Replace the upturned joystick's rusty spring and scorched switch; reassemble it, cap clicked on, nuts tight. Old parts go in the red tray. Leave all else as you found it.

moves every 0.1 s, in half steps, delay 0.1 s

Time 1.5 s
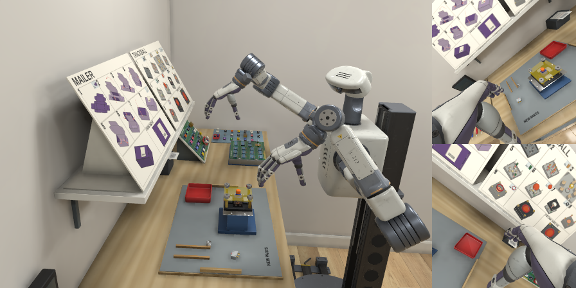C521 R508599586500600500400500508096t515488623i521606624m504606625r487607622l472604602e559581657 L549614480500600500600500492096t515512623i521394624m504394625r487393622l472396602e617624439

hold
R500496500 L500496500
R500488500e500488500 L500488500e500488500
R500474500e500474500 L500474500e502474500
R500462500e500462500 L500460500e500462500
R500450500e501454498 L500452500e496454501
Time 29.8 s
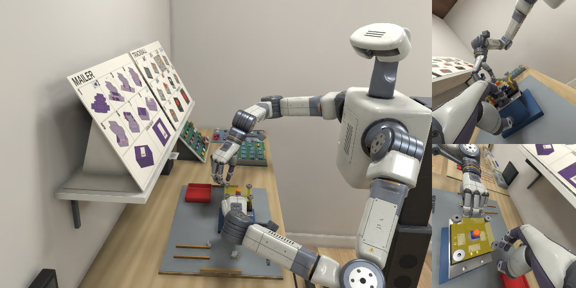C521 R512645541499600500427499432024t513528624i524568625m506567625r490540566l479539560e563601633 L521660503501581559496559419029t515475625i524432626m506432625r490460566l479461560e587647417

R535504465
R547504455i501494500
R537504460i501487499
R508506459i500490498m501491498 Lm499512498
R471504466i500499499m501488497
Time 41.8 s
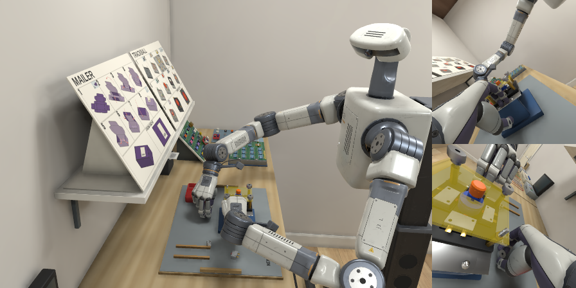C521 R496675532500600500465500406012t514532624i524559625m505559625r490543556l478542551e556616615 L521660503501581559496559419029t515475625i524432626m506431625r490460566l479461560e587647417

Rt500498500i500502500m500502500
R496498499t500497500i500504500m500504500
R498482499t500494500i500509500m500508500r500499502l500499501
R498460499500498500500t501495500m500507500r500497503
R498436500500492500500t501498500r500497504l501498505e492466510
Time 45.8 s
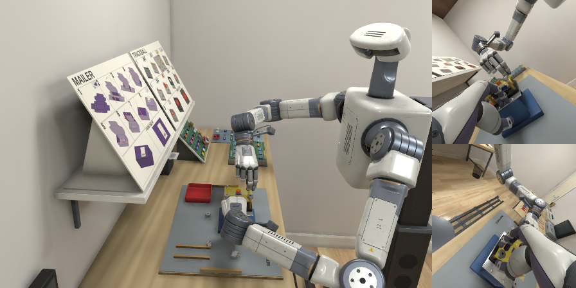C521 R532645534500600500510500401026t515527624i524567626m506568625r490540566l478539559e562604630 L521660503501581559496559419029t515475625i524432626m507431625r490460566l479461560e587647418

Rt500504500i500494500m500496500
Rt500504500i500494500m500496500
Rt500499500i500494500m500495500
Ri500499499m500495500
Rt501506498i499495498m500499499 Lm499513496
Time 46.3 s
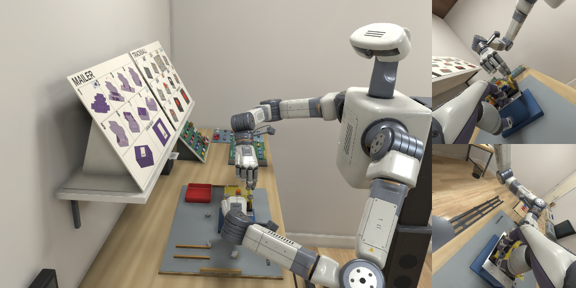C521 R532645534500600500510500401015t515531625i524559626m506561625r490540566l478539559e562604630 L521660503501581559496559419029t515475625i524432626m507431625r490460566l479461560e587647418

Rt502516496i498492497m499496498r500500498l501500498
Rt502523493i498488496m499493496r500500497 Lm499514496
R496502501502482500500t502517495i498490497m500494497r500500497l501500497
R496502499502448500500r500500497
R496502499500424500500m500493497r500500497l501500498
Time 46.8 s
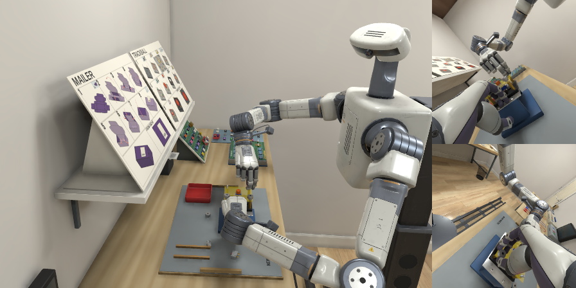C521 R532645534500600500520500402011t515534624i524559626m506561625r490540563l479540557e562604630 L521660503501581559496559419029t515475625i524432626m506432625r490460566l479461560e587647418

R496502499500414498500i498489496r500500497l500500498
R496502499500412498500t501515495r500500497l500500498e457494436
R496502499500412500500l500500498 Lm500513498
R496502499500414500500r500501497l500501498
R498502499500414500500l500501498 Li499500500
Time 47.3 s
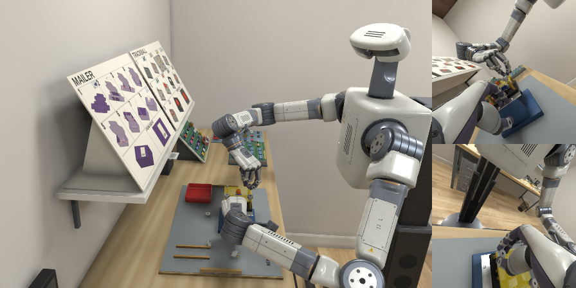C521 R532645534500600500578500437011t515533624i525559626m506560625r490540559l479540554e552604615 L521660503501581559496559419029t515475625i524432626m506431625r490460566l479461560e587647417

R498502499502434500500 Lm499514497
R496502501502466500500t502518494i497489496r500501499l500501499 Lm499514497
Rt502521493i497488496m500493497l500501499
R496502501t501516495i498490497m500495498r499501499 Li501500500
Rr499501499
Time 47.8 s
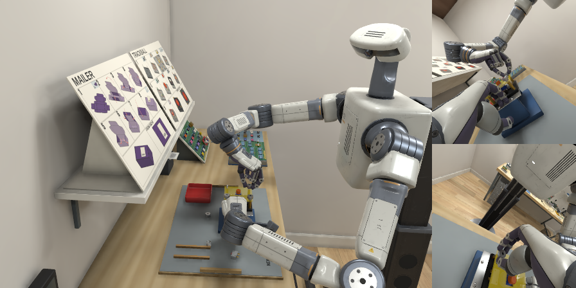C521 R532645534500600500598500479011t515533624i524558626m506560625r490541557l478541551e547603604 L521660503501581559496559419029t515475625i523432626m506431625r490460566l479461560e587647417

Rt501512496i498493497m500496498
R496500501t500504499i499498499m500498499r501500500e499492502
R496500501500508500500t500499500i500501500m500501500
R496500501500540500500t500497500i500503500m500503500
R496500501500578500500t500495500i500505500m500505500
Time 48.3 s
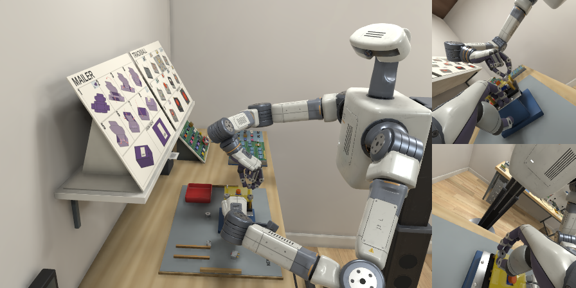C521 R532645534500600501597500474015t515531625i525560626m507562625r491542556l478542551e547602604 L521660503501581559496559419029t515475625i524432626m506431626r490460566l479461560e587647417

R497502503498598500500t501494500i500509499m500507500r499499502l500498504e541510581 Lm500515496
R494502499498594500500t500497500i499507499m500503500r499499506l500499503
R474500486498560500500i499503500r500499505l500500504
R457500478500522500500t500501500i500499500l501499504
R460500496500504500500i500498500r500500502l501499504 Lm499513497
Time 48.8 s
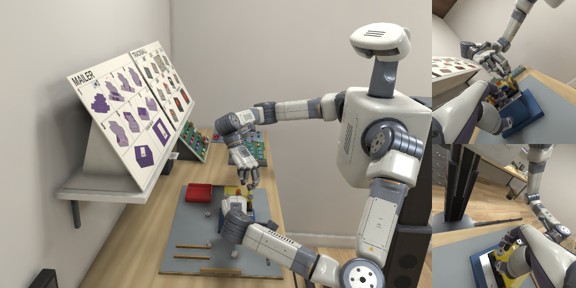C521 R529645533500600500559500419027t515526624i524568626m507567625r490540562l478541555e554605619 L521660503501581559496559419028t515475625i524432626m507432625r490460566l479461560e587647418

R481502523r500500502l501499503
R509502537r500500502l500500502
R531502534r500500502
R541504539i501495499r500500502l500500501
R537504542i501488498e527494543
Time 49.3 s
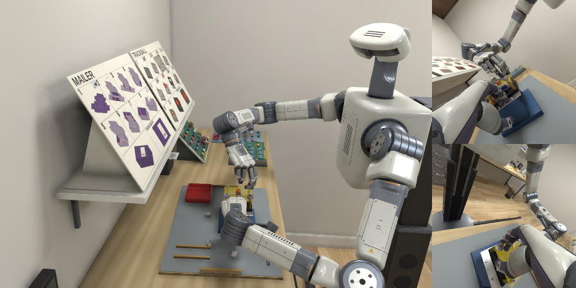C521 R529645537499600500558500418031t515527625i523576627m506569625r490540565l479539559e556605621 L521660502501580559496559420030t515475625i524431626m506430626r490460566l479461560e587647417

R535506518i500489498 Lm499517495
R529504485i500497500m500487498
R518502456i500501501m500492499
R504502450m500499500 Lm500513497
R484502461
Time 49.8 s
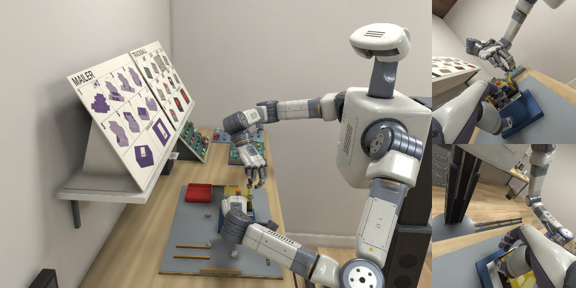C521 R537645535500600500558500419023t515527625i524566626m507565625r490540566l479539560e558605625 L522660503501581559496559419028t515475625i524431626m506432625r490460566l479461560e587647418

R471502474i500501500
R466502471m500501500
R465502467t491503499 Lm500513497
R457500486t489509498
R456500515t494511498
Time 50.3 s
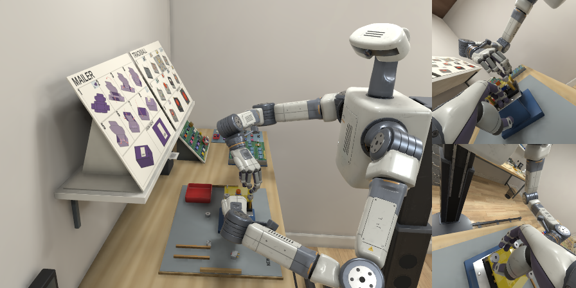C521 R531645528500600500558500419029t515523625i524567626m507567625r490540566l479539560e553605616 L521660503501581559496559419028t515475625i524431626m507433625r490460566l479461560e586647418

R466500539t500502500 Lm499513497
R485502547t502499501e513492528 Lm499515496
R510502539t503498501
R528502530t502499500
R540504537i501493499
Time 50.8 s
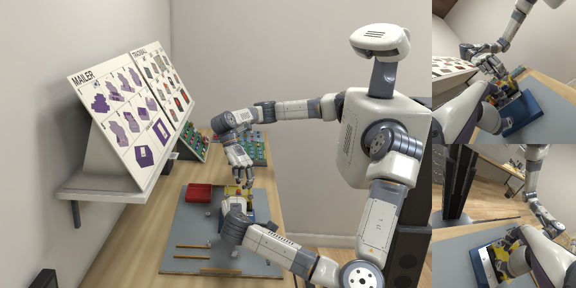C521 R527645535499600499558500418029t514527625i522575627m507567625r490540566l479539560e554604620 L521660503501581559496559420030t515475625i524431626m507430626r490460566l479461560e587647417

R537504542i501487498 Lm499516496
R535504518i500488497 Lm499517495
R529504483i501497499m500487497 Lm499517495
R518502456i500502501m500492498
R504502452m500499500
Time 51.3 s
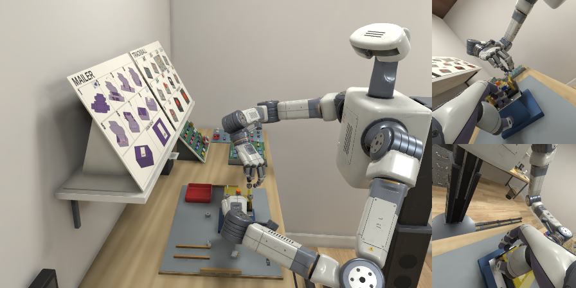C521 R537645538499600500558500419023t515527624i524564625m506566625r490540566l479539560e559605626 L522660504501581559496559419028t515475625i524431626m506433624r490460566l479461560e587647418

R484502461 Lm500513497
R470502472i500501500
R466502471t496502500m500501500e480494468
R465502467t491503499e480492468
R459500485t489509498 Lm500512498
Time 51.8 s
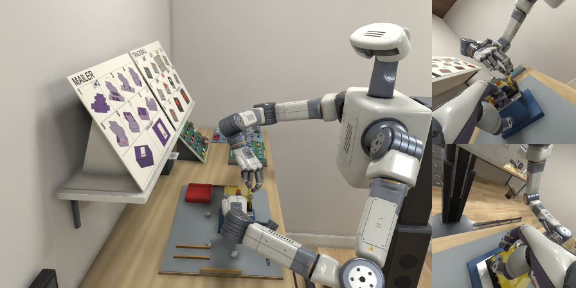C521 R533645530500600501558501418033t520519626i524567626m507566625r490540566l479539560e554605618 L521660504501581559496559419028t515475625i524431626m506433624r490460566l479461560e586647418

R456500515t494510498
R466500539t500502500
R485502547t502499501
R510502539t503498501
R528502530
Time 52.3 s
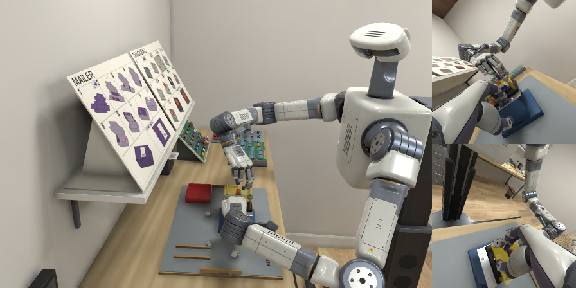C521 R526645535499600499558500418026t514527624i523571626m507567625r490540566l479539560e554604618 L521660503501581559496559419029t515475625i524431626m507431625r490460566l479461560e587647417

R540504537i501493499
R537504542i501487498
R535506518i500488498 Lm498517495
R529504483i500498499m500487497e498498499 Lm499517495
R518502456i500502500m500492498e485496481
